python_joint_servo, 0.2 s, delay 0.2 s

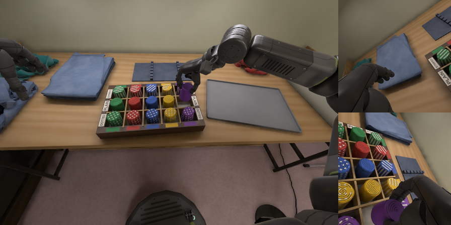R joints 107 56 -89 109 87 -60 16, 520 -172 127, 0 -1 -100, 77 64 0, 34, tips 15 21 125, 23 70 125, 7 71 125, -10 40 63, -21 40 57. L joints 100 61 -57 113 75 -96 46, 497 284 237, 0 0 -100, -100 0 0, 96, tips 15 12 123, 21 -106 124, 4 -106 125, -13 -107 122, -28 -104 102. Torso joints 183. Base. Head -11 43. Camera 154 -16 467, 59 -14 -79, -19 -98 3
right.servo_j([1.873, 0.970, -1.556, 1.910, 1.513, -1.046, 0.288])
right.gripper.move(0.034)
right.move_thumb(0.015, 0.021, 0.125)
right.move_index(0.023, 0.070, 0.125)
right.move_middle(0.007, 0.071, 0.125)
right.move_ring(-0.010, 0.040, 0.063)
right.move_little(-0.021, 0.040, 0.057)
left.servo_j([1.742, 1.068, -0.996, 1.971, 1.302, -1.681, 0.802])
left.gripper.move(0.096)
left.move_thumb(0.015, 0.012, 0.123)
left.move_index(0.021, -0.106, 0.124)
left.move_middle(0.004, -0.106, 0.125)
left.move_ring(-0.013, -0.107, 0.122)
left.move_little(-0.028, -0.104, 0.102)
torso.move(0.183)
base.move(0.000, 0.000, 0.000)
head.move(-0.197, 0.753)

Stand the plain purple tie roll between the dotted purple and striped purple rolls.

right.servo_j([1.775, 0.985, -1.588, 1.924, 1.418, -0.959, 0.297])
right.gripper.move(0.032)
right.move_thumb(0.015, 0.023, 0.124)
right.move_index(0.023, 0.069, 0.125)
right.move_middle(0.007, 0.070, 0.125)
right.move_ring(-0.010, 0.040, 0.064)
right.move_little(-0.021, 0.039, 0.057)
